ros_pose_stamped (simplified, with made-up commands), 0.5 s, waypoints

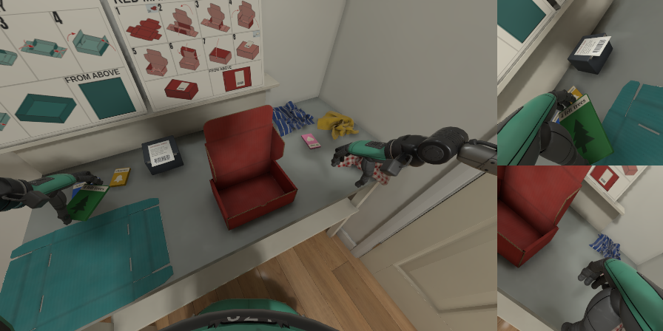R 459 -285 933, 4 3 -100, 86 50 5, 70, tips 16 4 124, 21 89 125, 4 89 125, -12 90 122, -28 92 108. L 373 455 900, -2 0 -100, -100 8 2, 96, tips 4 1 124, 21 -119 116, 4 -120 118, -13 -119 115, -28 -115 95. Base. Head 0 45. Camera 108 0 1362, 66 0 -75, 0 -100 0
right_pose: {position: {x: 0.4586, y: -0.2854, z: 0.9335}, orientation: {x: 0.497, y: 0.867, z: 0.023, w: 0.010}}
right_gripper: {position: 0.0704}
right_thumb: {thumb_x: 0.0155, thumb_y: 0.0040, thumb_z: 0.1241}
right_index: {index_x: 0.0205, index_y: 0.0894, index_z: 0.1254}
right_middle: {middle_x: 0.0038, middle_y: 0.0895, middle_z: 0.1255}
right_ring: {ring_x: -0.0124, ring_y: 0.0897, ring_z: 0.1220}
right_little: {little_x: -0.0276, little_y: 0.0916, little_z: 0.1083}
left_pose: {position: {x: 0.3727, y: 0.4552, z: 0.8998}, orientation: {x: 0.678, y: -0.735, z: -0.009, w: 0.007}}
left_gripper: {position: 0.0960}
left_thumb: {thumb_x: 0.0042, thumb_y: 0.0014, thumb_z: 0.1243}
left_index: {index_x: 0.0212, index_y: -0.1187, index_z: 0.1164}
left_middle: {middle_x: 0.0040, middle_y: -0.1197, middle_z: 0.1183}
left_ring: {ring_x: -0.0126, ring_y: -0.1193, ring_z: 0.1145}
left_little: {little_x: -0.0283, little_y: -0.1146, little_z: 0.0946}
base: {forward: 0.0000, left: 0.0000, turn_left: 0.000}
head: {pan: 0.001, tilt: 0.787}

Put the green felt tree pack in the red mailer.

right_pose: {position: {x: 0.4585, y: -0.2853, z: 0.9336}, orientation: {x: 0.497, y: 0.867, z: 0.024, w: 0.010}}
right_gripper: {position: 0.0703}
right_thumb: {thumb_x: 0.0156, thumb_y: 0.0040, thumb_z: 0.1238}
right_index: {index_x: 0.0205, index_y: 0.0892, index_z: 0.1254}
right_middle: {middle_x: 0.0039, middle_y: 0.0898, middle_z: 0.1248}
right_ring: {ring_x: -0.0124, ring_y: 0.0899, ring_z: 0.1220}
right_little: {little_x: -0.0276, little_y: 0.0917, little_z: 0.1080}
left_pose: {position: {x: 0.3316, y: 0.2730, z: 0.9108}, orientation: {x: 0.470, y: -0.883, z: -0.017, w: 0.005}}
left_gripper: {position: 0.0909}
left_thumb: {thumb_x: 0.0037, thumb_y: -0.0085, thumb_z: 0.1260}
left_index: {index_x: 0.0211, index_y: -0.1151, index_z: 0.1181}
left_middle: {middle_x: 0.0043, middle_y: -0.1173, middle_z: 0.1188}
left_ring: {ring_x: -0.0126, ring_y: -0.1175, ring_z: 0.1153}
left_little: {little_x: -0.0281, little_y: -0.1150, little_z: 0.0944}
base: {forward: -0.0001, left: 0.0001, turn_left: 0.000}
